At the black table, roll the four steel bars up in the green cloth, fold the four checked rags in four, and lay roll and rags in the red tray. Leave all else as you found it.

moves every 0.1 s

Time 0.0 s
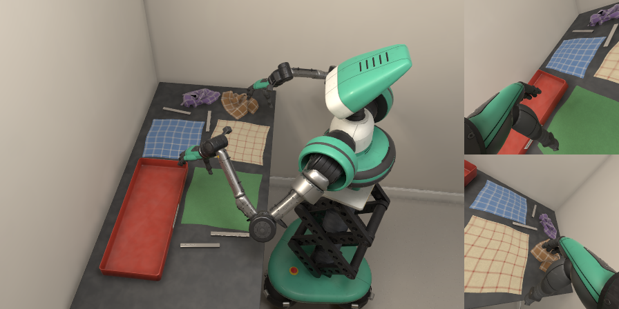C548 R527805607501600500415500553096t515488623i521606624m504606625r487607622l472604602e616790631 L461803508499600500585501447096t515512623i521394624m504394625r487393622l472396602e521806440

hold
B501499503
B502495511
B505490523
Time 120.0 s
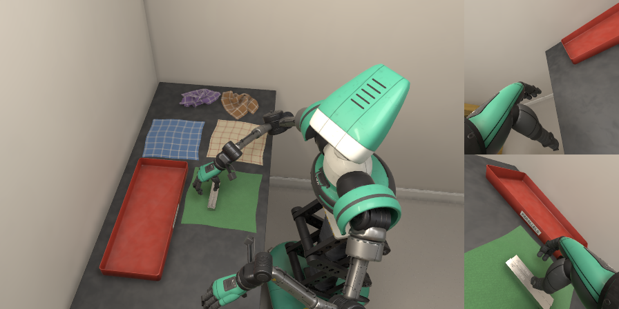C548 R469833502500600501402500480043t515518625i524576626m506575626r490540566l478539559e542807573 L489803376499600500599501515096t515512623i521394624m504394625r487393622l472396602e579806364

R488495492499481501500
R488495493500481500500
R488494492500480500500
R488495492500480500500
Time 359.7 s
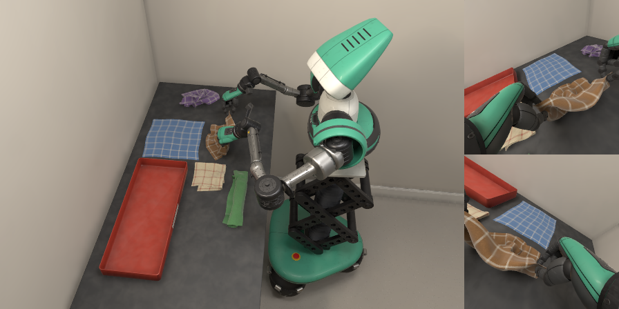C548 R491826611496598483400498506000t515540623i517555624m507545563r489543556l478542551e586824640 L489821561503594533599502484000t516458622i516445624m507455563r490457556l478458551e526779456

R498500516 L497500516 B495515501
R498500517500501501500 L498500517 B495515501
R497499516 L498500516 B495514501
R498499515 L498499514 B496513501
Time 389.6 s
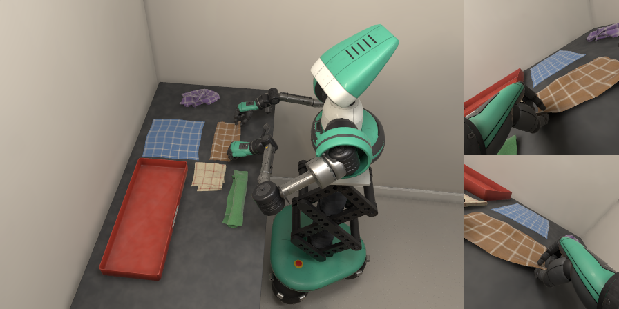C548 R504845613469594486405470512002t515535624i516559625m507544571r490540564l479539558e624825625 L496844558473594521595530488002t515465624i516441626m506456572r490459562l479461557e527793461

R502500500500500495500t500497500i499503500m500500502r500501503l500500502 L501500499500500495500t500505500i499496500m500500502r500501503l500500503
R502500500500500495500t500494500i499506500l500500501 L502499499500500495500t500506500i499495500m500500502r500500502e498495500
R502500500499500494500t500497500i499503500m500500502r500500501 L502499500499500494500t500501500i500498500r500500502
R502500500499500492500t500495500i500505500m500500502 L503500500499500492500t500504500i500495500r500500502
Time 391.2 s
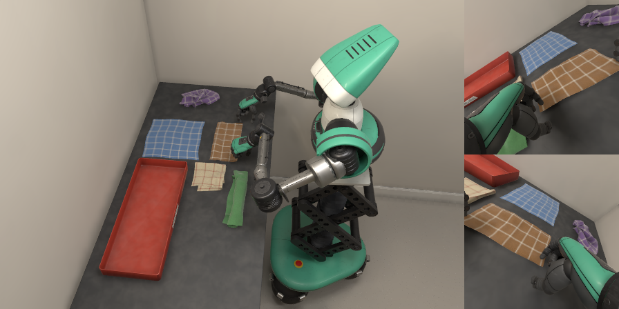C548 R512839612501598482401503513026t515519624i515575625m507544574r490540566l479539559e613822634 L505837557505598517599497487025t515481624i515426626m506456574r490460566l478461560e525788460

R500486499 L500486500
L500492500t501501500
R500497500
Lt500501500
hold
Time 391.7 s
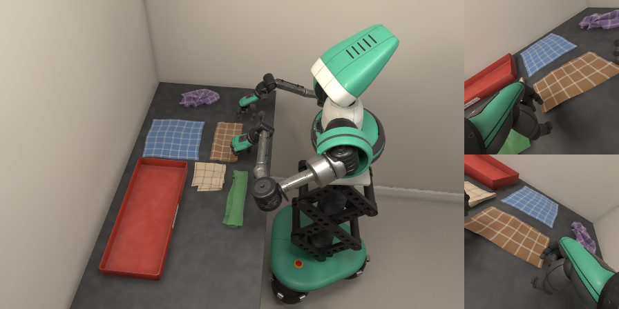C548 R512836612501598482401504513026t515519624i515575625m507544574r490540566l479539559e612822635 L505835557506598517599496487026t515482624i515425626m506456574r490460566l478461560e524786460

hold
R500500500501498500500 L499499500500502500500
R499499499501496501500 L497499501500504501500
R498498498502492502500 L494498503499509501500
R497498497503488503500t500499500i500501500 L491498504499513502500
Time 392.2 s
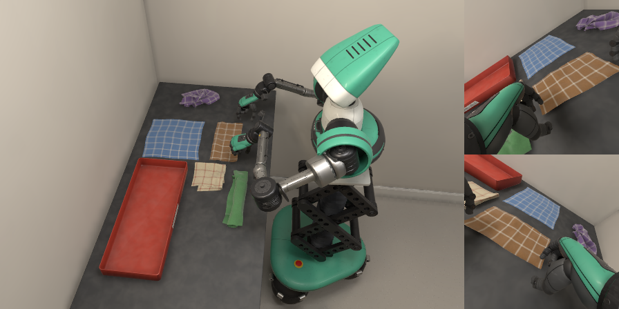C548 R512836612501599484400502507026t515519624i515575625m507544574r490540566l479539559e611821636 L504835558506599516598497482026t515482624i515425626m506456574r490460566l478461560e524785459

R496498496504485503500 L489497505499516502500
R496498496504483504500 L488498506499518502500
R495497496504482504500 L487497507499519502500
R495497496503482504500 L486497506499519503500t500501500i500499500
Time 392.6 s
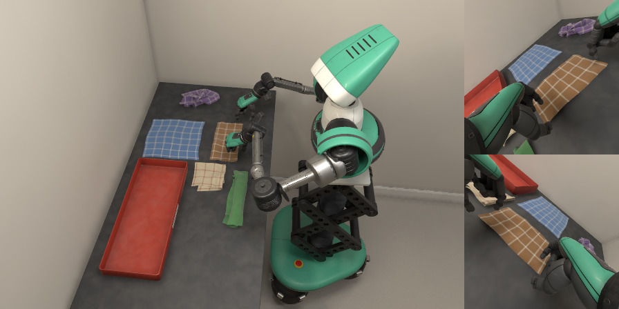C548 R510835611499599489401498485027t515518624i515576625m507544574r490540566l479539559e610819639 L499834560507599512591499459026t515482624i515425626m506456574r490460566l479461560e524783458

R496496496503482504500 L487497506499519503500
R496497496504483504500 L487498506498519502500e497490500
R496497495504483504500 L487497507498520502500e496489502
R495497495504482504500t500499500i500501500 L487497507499520502500e496490503
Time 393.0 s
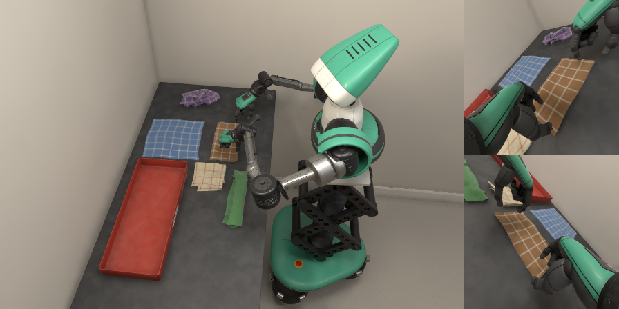C548 R508834609496600494408494461027t515518624i515576625m507544574r490540566l479539559e607816642 L494833563506599508577500436027t515482624i515424626m506456574r490460566l478461560e523779458

R496497496504482504500 L487497506499519502500
R496497496504482504500 L487497506499519502500
R496498496503482504500 L488496506499519503500
R496497496503482504500 L488497506499519503500t500501500i500499500
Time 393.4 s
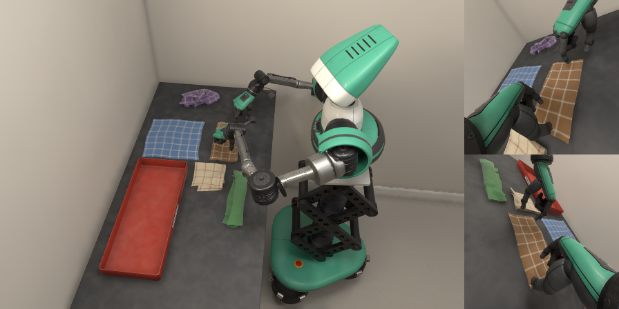C548 R506833608492600498421492439028t515517624i515577625m507544574r490540566l479539559e604814644 L488832565505600505557501418027t515482624i515424626m506456574r490460566l479461560e521777461

R496497496504483504500 L487497506499519503500
R496497496504483504500 L487497507499520502500
R496498496504482503500 L487497507499519502500
R496497496504482504500t500499500 L488497507499519503500
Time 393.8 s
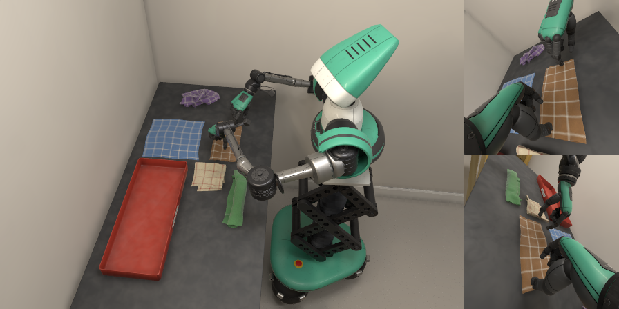C548 R504832606487599501436492423028t515517624i515577625m507544574r490540566l479539559e599812646 L484831567503600502536501407029t515483624i515423626m506456574r490460566l478461560e520777466

R496499493504483504500 L489499509499518503500
R496501490504485504500 L491501511499516503500
R496503486504486504500 L494504515499513502500
R497505483503487504500 L496506518499511503500
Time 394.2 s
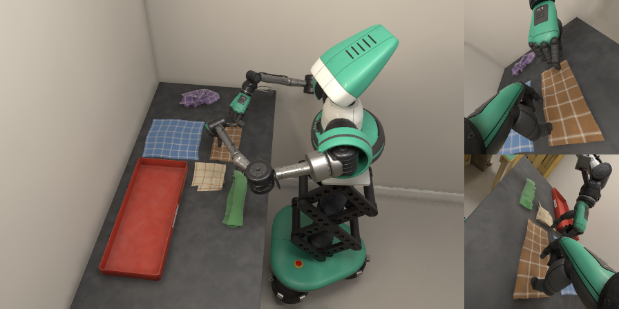C548 R502832602481598503458495409029t515517624i515577625m507544574r490540566l479539559e594811646 L479831572500600500512500401029t515483624i515423626m506456574r490460566l479461560e519778474

R497507480503488504500 L497507521500510503500
R497508479503489504500 L498507522500509503500e500502527
R497507478503489505500 L498508522500509502500e501501527
R497507478503489505500 L499507522500509503500
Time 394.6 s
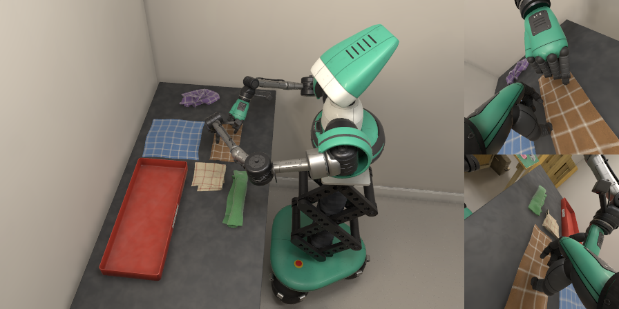C548 R501835594475597504473497404029t515517624i515577625m507544574r490540566l479539559e590813643 L478834581496600500498500400029t515483624i515423626m506456574r490460566l479461560e519779485

R497507480503490504500 L499507520500508503500
R497506483503491503500 L498505517500506502500
R498504488502493502500 L499505512500504501500
R499503492501496502500 L500503508500503501500
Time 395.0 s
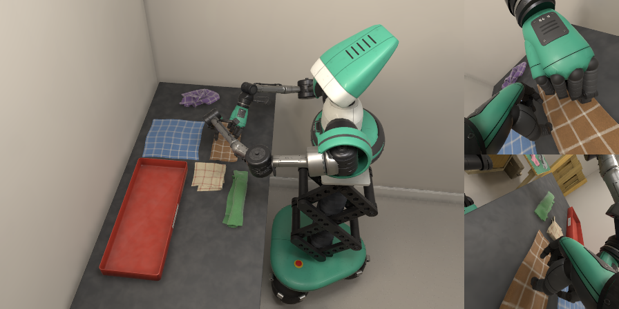C548 R499838588470595504486500401029t515517624i515577625m507544574r490540566l479539559e587815641 L477836587494600500489500401029t515483624i515423626m506456574r490460566l479461560e520781494

L500501504
R501500498
hold
hold
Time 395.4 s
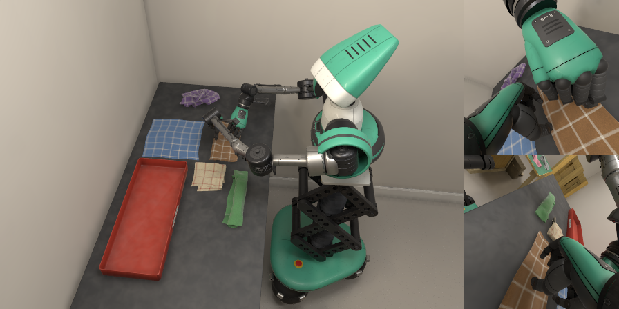C548 R499838587469595504487500401029t515517624i515577625m507544574r490540566l479539559e587815641 L477837588493600501488500401029t515483624i515423626m506456574r490460566l479461560e520781495

hold
R500502500 L500501500
R500504500 L500504501
R500508500 L501508501
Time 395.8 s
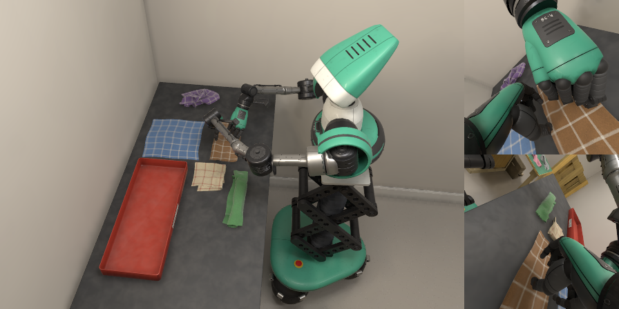C548 R499839587469595504487500401029t515517624i515577625m507544574r490540566l479539559e587815640 L477838589493600501488500401029t515483624i515423626m506456574r490460566l479461560e521781496

R499510500501500500500 L502510501
R499512500 L502512501
R500512500 L501512501499500500500
R500513500 L501512501
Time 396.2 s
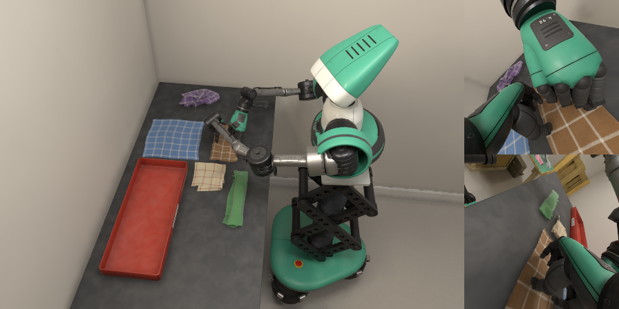C548 R499844587469595505487501401029t515517624i515577625m507544574r490540566l479539559e588816640 L478843589493600500488499401029t515483624i515423626m506456574r490460566l478461560e521784497

R500512500501499500500 L501511502
R500509500 L502510502
R500506500 L501507501
Ri500501500
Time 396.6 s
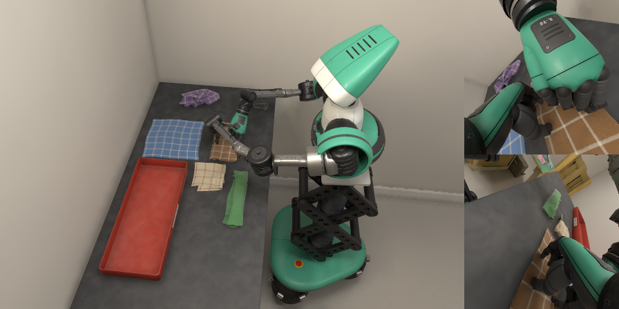C548 R499847587469595505488501401029t515516624i515576625m507544574r490540566l479539559e588816639 L478845590493600500488499401029t515483624i515423625m506456574r490460566l479461560e522785498

L500504500499501500500
hold
Rt501500501 L500503499499500500500i500499500
Ri500502501 L500503499
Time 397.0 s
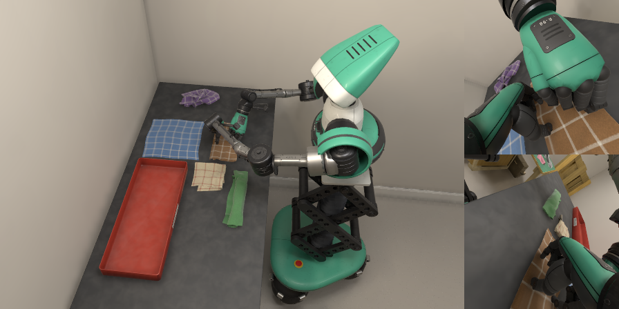C548 R499847587469595505488501401029t514516624i515576625m507544574r490540566l479539559e588816639 L478845590493600500488499401029t515484624i515423625m506456574r490460566l478461560e522785499

Li500498500
Lt501500501
Rt501502500i501500500 Lt501498501i500501501
Rt501505499i501495499r500500499 Lt501495500i501505500m500500499r500499499
Rt501509499i501492499m500500497r500500497l500500497 Lt501488498i501512498m500500497r500500497l500500498
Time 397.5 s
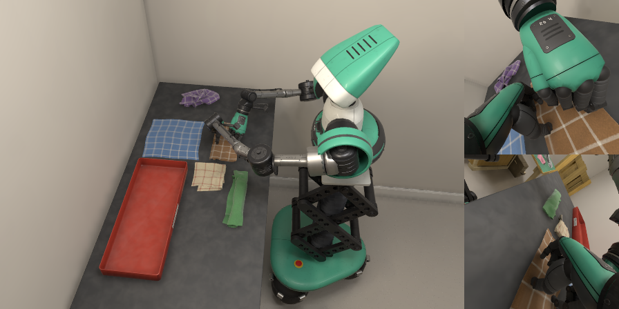C548 R499847587469595505488501401028t514518625i515576625m507544574r490540566l479539559e588816639 L478845590493600500488499401027t515482625i515424626m506456574r490460566l479461559e522785498

Rt501507499 Lt501487498i501513498m500500497l501500497
Rt501507499i501492499m500500497r500500497 Li501508499m500500497r500500497
Rt501509498i501489498m500500497r500500497l501501498 Lt500497500m500500497r500500497l501499497
Rt501509498i501489498m500500497l501501498 Ll500500498
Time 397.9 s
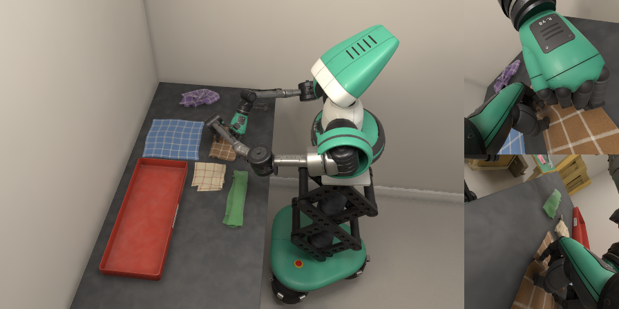C548 R499847586469595505488501401015t515526623i515568624m507544570r490540562l479540556e588816639 L478846590493600499488499401010t515471623i516435624m506456570r490460562l479461556e522785499

Rt502510498i502489498m500500497r500500497l501501498 Lt500501501i499499501r500500499
Rt501508499i501492499m500500497l500500498 Lt500504501i499495501m500500505r500500505l500501504
Rt501504500m500500497r500501497l500500498 Lt500505501i499495501r500499504
Rm500500497l500500498 Lt500503501i499498501r500499504
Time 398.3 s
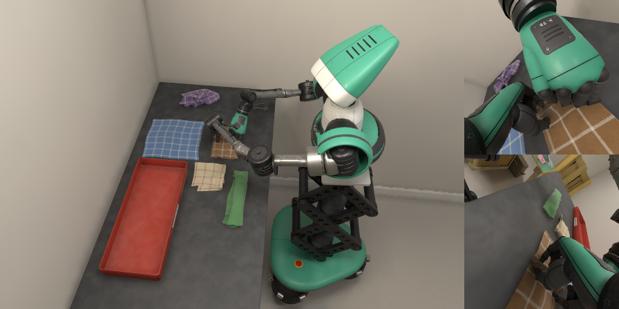C548 R499847587469595505488502401000t515536622i516558623m507544566r490540559l479540553e588816639 L478845590493600499488498401013t515473624i515433624m506457573r490460565l479461558e522785499

Ri500499501r500501498l500501498 Lt500497500i500501500r500499501
Rt500499501i500501501m500501498r500501499 Lt501490498i501507499m500500498r500500498l500499498
Rt500497501i500502501m500501500r499502500l500501500 Lt502485496i502512497m500500497r500500497l501500497
Rt500498501m500500502r499501501l500500501 Lt502487496i502512497m500500497r500500497l501500497
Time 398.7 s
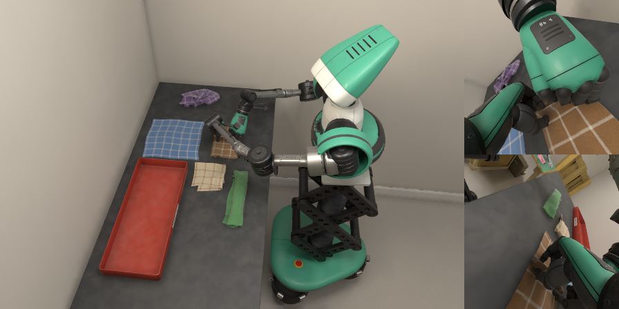C548 R499847587469595505488502401001t515535622i516557623m507544563r490542557l478541552e588816639 L478846590493600499488498401002t516465622i516439624m506457572r490460564l479461557e522785499

Rt500497501i499503501m500499503r500499502 Lt501489497i501511497m500500497r500500497l501499498
Rt500496502i499505502m499499510r500498509l501497508 Lt501491497i501510497m500500497r500500497l500500498
Rt500500501i499503501r500499507l501498507 Lt501488496i502512496m500500497r500500497l500500498
Rt501506499i501497499m500501503r500500503l500499503 Lt501489497i502510497m500500497r500500497l500500498
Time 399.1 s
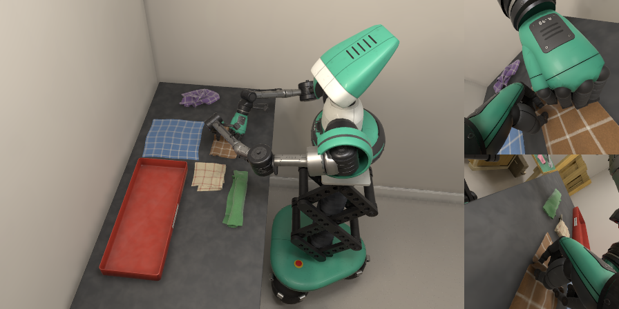C548 R499847587469595505488502401002t515534623i516559624m506543572r490540564l479539558e588816639 L478846590493600499488498401000t516461622i517443623m506457568r491460560l479461554e522785499

Rt501509498i501493499m500500497r500500497l501500497 Lt501492498i501507498m500500497l500499498
Ri501493499r500500497l501500497 Li500508498m500500497r499499498l500499498
Rt502511496i502489496m500500497r500500497l501501497 Lt500493498i500507498m500499498
Rt501509497i501491497m500500497r500500497l500501498 Lt500494499i501506498m500499498r500499498l500499499
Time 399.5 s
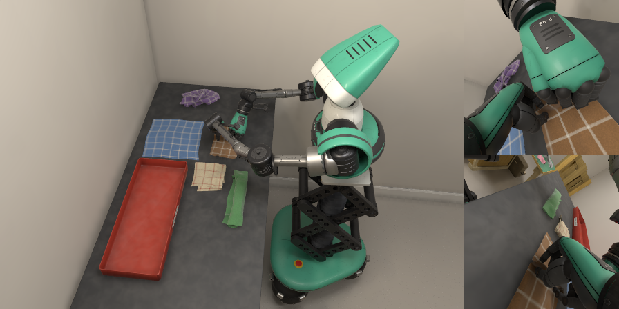C548 R499847586469595505488502401000t515539622i517555623m506543569r490540562l479539555e588816639 L478846590493600499488499401000t516461622i516443624m507456564r490459558l479460552e522785499

Rt501505499i501495499m500500497l500500498 Lt500496499i501505499r500499499l500499499
Rt501503500i500497500m500500497r500501497l500500498 Lt500497499i500503499m500499499
Rt501502500i500499500m500500497l500501498 Lt500499500i500501500r500499500
Rt501502500i500500501m500501498 Lt500500501m500500502r500499501l500500501
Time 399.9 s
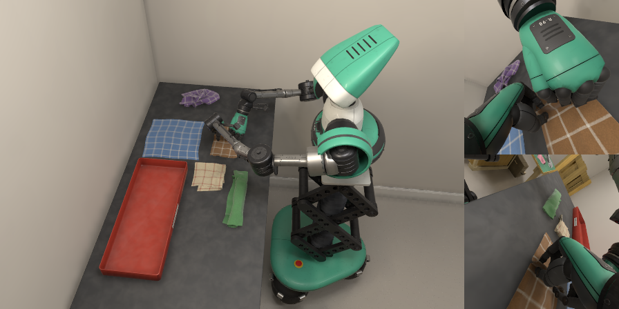C548 R499847587469595505488501401000t515538623i516555624m507543565r490541558l479540553e588816639 L478845590493600499488499401000t516461623i516443624m507455563r490458557l478459551e522785499

Rt501501500i500501500m500501500r500501500l500501500 Lt500501501i500499501m500501504r500500502l501501502
Rt501500500m500500502r500500502l500500502 Lm500501505r500501503l501501503
Ri500502500m500500504r500500503l501499503 Lm500501504r500501504l501501503
Ri500501501m500499504r500499503l501499503 Lm500500504l500501503
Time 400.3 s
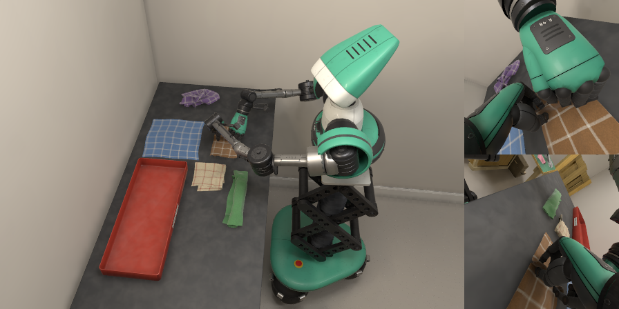C548 R499847587469595505488502401000t515538623i516556624m507544567r490541560l479540554e588816639 L478845590493600499488499401000t515462624i516442625m507456568r490459560l479460554e522785499

Rt501504499i500497500 Lt500496499i500504499r500500502
Rt501509497i501492498m500500499r500500499l500501500 Lt500491497i501509497m500500499r500500499l500500499
Rt502512496i502490496m500500497r500501498l500501498 Lt501488496i502512496m500500497r500500497
Rr500500497 Ll501499498
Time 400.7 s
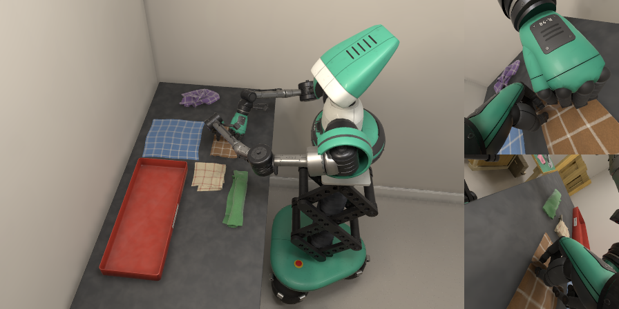C548 R499847586469595505488501401000t515539623i517554624m507543567r490541560l479541554e588816639 L478845590493600500488499401000t515461623i516444625m507456568r490459560l479460554e522785499

Rm500500497r500501497l500501498 Lm500500497r500499497l501499498
Rl500501498 Lt501488496m500500497l500499498
Rm500501498r500501498l500501498 Lm500500497r499499498
Rm500501498r499501498 Lr499499498l500499498
Lm500499498
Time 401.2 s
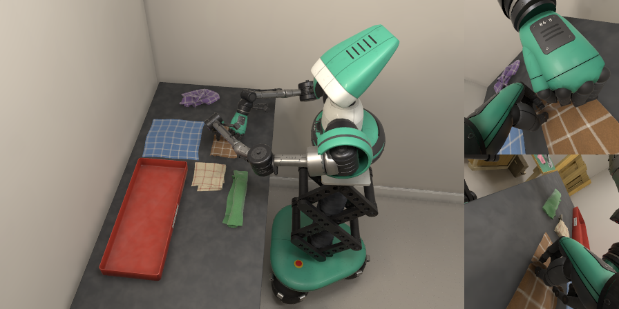C548 R499847586469595505488501401000t515539623i517555624m507545563r490543556l478542551e588816639 L478845590493600499488499401000t515461623i516444625m507456564r490457556l478458551e522785499

hold
R500501501 L499501499
R499499501 L499499499
R499495501 L499495500i502512496
R499490501t501510497i501491497 L499490500
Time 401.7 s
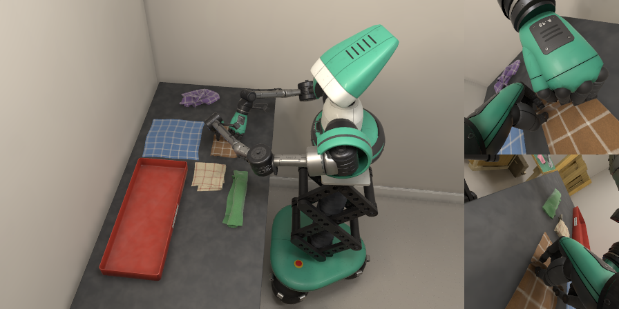C548 R498846587469595505488502401000t515539623i517555624m507545563r490543556l478542551e588816639 L478845590493600499488498401000t515461624i516444625m507455563r490457556l478458551e522785498

R500485500t501506499i500495499 L499486500t501488496
R500483499t501503499i500498499 L499483499
R499481498t501504499i500497499m500500501r500500501e494499498 L499481498t501487496
R497480497500500501500l501499501 L497479497
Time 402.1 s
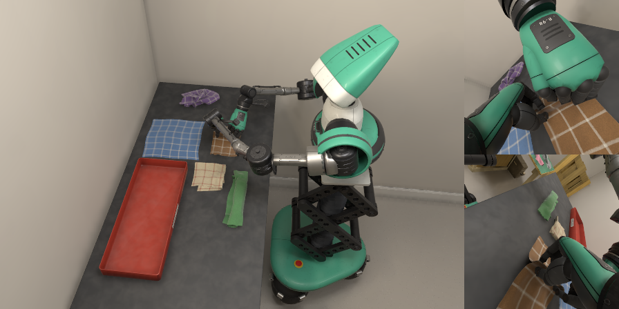C548 R498840587469595505488502401000t515539624i516555624m507545563r490543556l478542551e586815640 L478838589493600499488498401000t515460624i517444625m507455563r490457556l478458551e521782497

R496478494m500500502r500500501 L496478495500500501500i502512495e496487493
R495478494501500502500r500500501 L495477494e496487492
R495476493 L495477493500500501500t501487495i502513495e496487492
R495477493500500502500 L495476493
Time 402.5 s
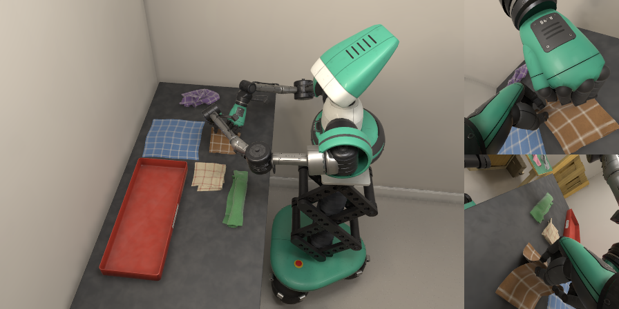C548 R497832585467594506488502401000t515539624i516556624m507545565r490542557l479541552e581814639 L476831587492600499488498401000t516460624i517444625m507455563r490457556l478458551e519777494

R495475493500500502500 L495476493500500501500
R495477493500500502500 L494476493
R495477492500500502500 L494477492500500501500
R494478490500500502500 L494478490
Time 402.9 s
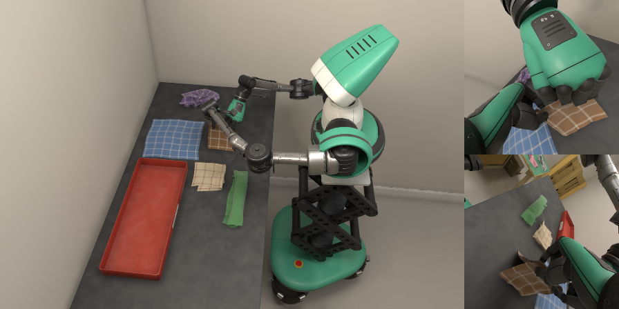C548 R494822581465593506488502401000t515539624i516556624m507545565r490542558l479541552e576812638 L473820584490600499488498401000t516460624i517444625m507455563r490457556l478458551e518773492

R494481487 L494481486
R493484482500500501500 L493485483
R493488478 L492488478
R492490474 L492491475
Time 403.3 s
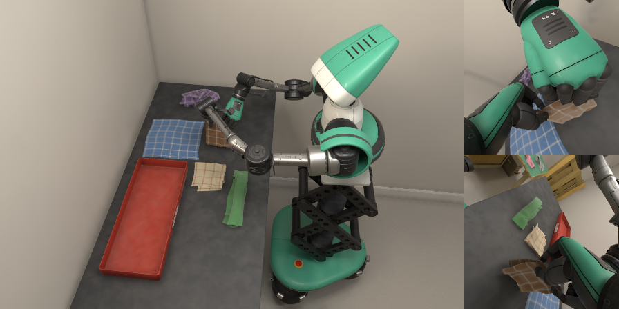C548 R491815575463593506488502401000t515539624i516556624m507545565r490542558l479541552e569811634 L471814578490599500488498401000t516460624i517444625m507455563r490457556l478458551e518771487

R492492472 L492492472e499496478
R492493472 L492493472e500496478
R492493472 L491493472e501496479
R492493473500500501500 L492494473
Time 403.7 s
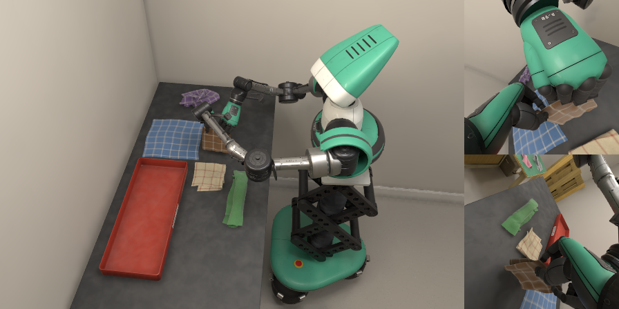C548 R488812564464593506488502401000t515539624i516556624m507545565r490542558l479541552e561810628 L467811567490599500488498401000t516460624i517444625m507455563r490457556l478458551e517770478

R493493475 L493493475
R495494480 L494494480
R496496486 L495496486
R498498491 L497498491
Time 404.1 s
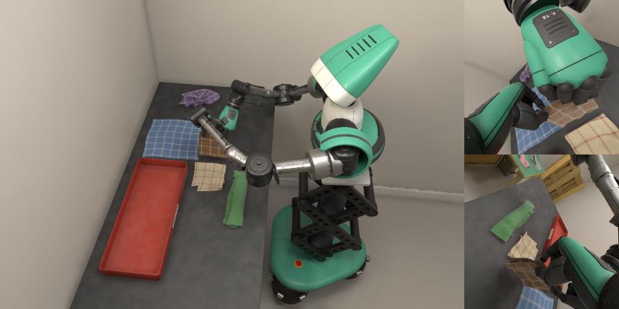C548 R485810556463593506487502401000t515539624i516556625m507545565r490542558l479541552e556809622 L465809558490599500488498401000t516460624i517444625m507455563r490457556l478458551e518769473

R499499496
hold
hold
hold
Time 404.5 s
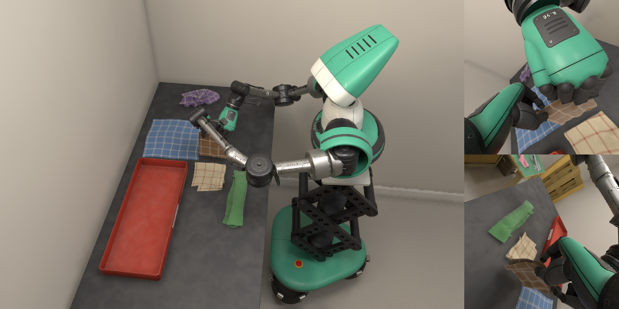C548 R485810554463593506488502401000t515539624i516556625m507545565r490542558l479541552e555809621 L464808557490600499488498401000t516460624i517444625m507455563r490457556l478458551e518769472

hold
L501500500500500501500
hold
hold
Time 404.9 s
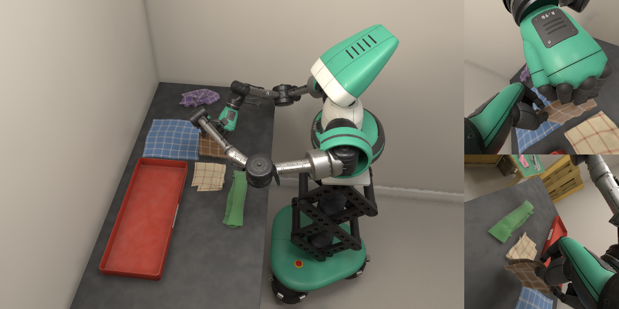C548 R485810554463593506488502401000t515539624i516556625m507545565r490542558l479541552e555809622 L465809557489599499488498401000t516460624i517444625m507455563r490457556l478458551e518769472

hold
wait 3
L500499500
hold
hold
